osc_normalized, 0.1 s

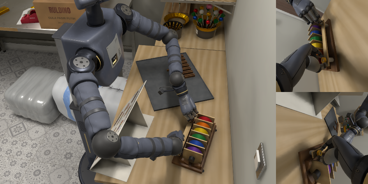R 478 -179 79, 38 24 -90, -54 84 -1, 10, tips 15 27 125, 15 62 125, 7 44 73, -9 40 65, -22 40 59. L 500 21 78, 41 14 -90, -32 95 0, 10, tips 15 -31 124, 15 -68 125, 6 -44 74, -9 -41 66, -21 -39 60. Base. Camera 569 -931 1170, -25 67 -69, 95 31 -4

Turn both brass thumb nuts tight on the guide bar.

[0.003, 0.002, -0.002, -0.001, 0.001, -0.154, 1.00, 0.000, 0.000, 0.000, 0.000, 0.000, 0.000, 0.000, 0.000, -0.007, 0.000, 0.000, -0.007, 0.000, 0.000, 0.000, 0.000, 0.000, 0.000, 0.000, 0.000, -0.214, 1.00, 0.006, -0.044, -0.015, 0.006, 0.037, -0.014, 0.000, 0.000, 0.000, 0.000, 0.000, 0.000, 0.000, 0.000, 0.000, 0.000, 0.000, 0.000]
